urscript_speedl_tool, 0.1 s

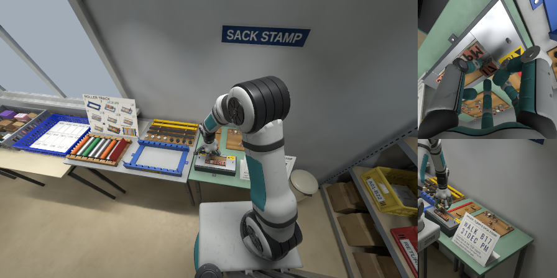R 11 750 480, 6 100 4, 22 -6 97, 31, tips 0 -30 150, 26 -9 109, 12 17 145, -11 15 148, -26 -8 108. Base. Camera 851, 0 78 62, 100 0 0

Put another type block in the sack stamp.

speedl(in_tool([-0.046, 0.083, -0.038, -0.06, 0.00, 0.00]), a=5)
rq_move(205)
set_thumb([0.000, 0.000, 0.000])
set_index([0.000, 0.000, 0.000])
set_middle([0.000, 0.000, 0.000])
set_ring([0.000, 0.000, 0.000])
set_little([0.000, 0.000, 0.000])
set_base([0.000, 0.000, 0.00])
